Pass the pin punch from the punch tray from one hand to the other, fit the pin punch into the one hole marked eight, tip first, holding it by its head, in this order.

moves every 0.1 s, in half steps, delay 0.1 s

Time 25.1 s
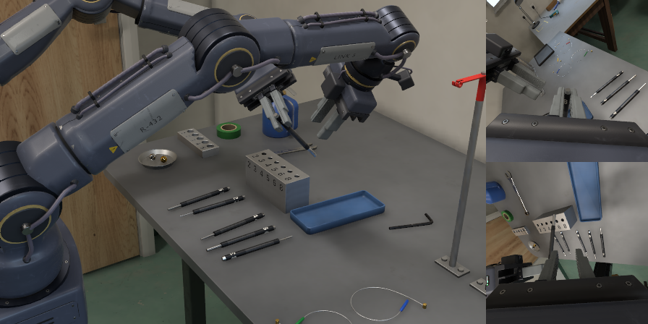C527 R533626523458585533522544413030e489569465 L518627529530549418418557504009e426574566

R496496486 L514492515478484522500
R497498495501500498500 L512490515478486522500
L512490515478486522500
L512490515477484524500
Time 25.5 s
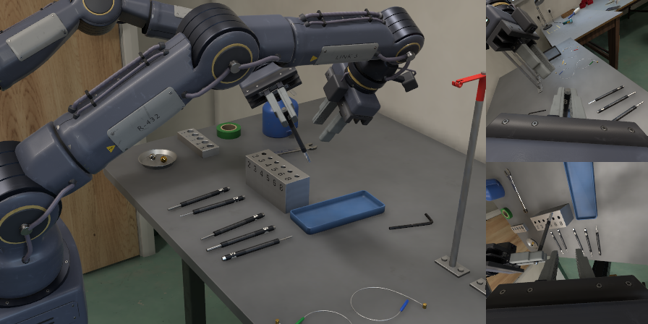C527 R534625520458584534523546414030e489567462 L521626532532541415410541486009e428580567

L512490515477484524500
L514490515478484522500
L514492515478484522500
R496498499 L512492515480486521500
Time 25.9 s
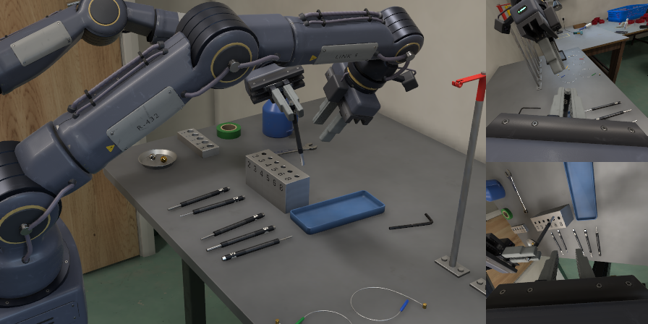C527 R534625519458584534523546414030e489567462 L524624536535533412407521470009e430586567

L509496511481488519500
L507502511484490516500
L504510506490492511500
L501512503
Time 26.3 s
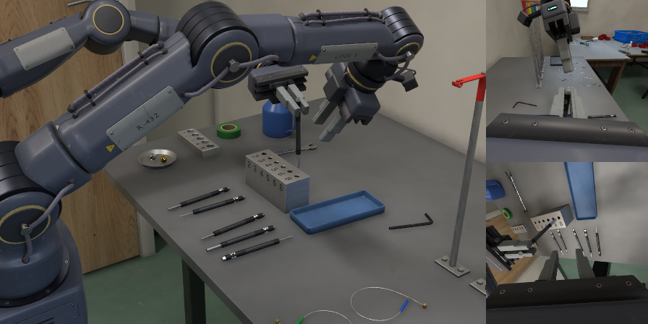C527 R534625519458584534523546414030e489567462 L527624538539526412408503461009e431590568

L498512499
hold
hold
hold
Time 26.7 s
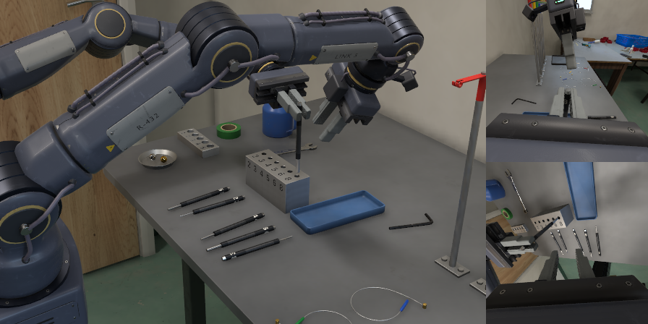C527 R534625519458584534523546414030e489567462 L528626539540525412409501459009e431592568

L496500501
L496504501
L496508501499500502500
L496510499
L496510499
